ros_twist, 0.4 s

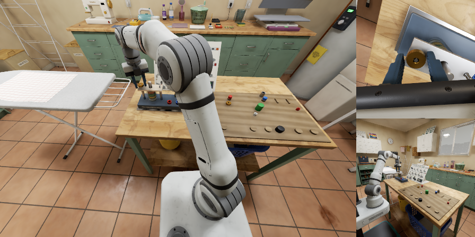R 561 324 144, 1 0 -100, 37 -93 0, 37. Base. Camera 0 146 527, 63 -3 -77, -5 -100 0

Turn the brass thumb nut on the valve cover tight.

twist: {linear: {x: 0.000, y: 0.000, z: 0.000}, angular: {x: 0.00, y: 0.00, z: -0.01}}
gripper: {position: 0.000}
cmd_vel: {linear: {x: 0.000, y: 0.000}, angular: {z: 0.000}}
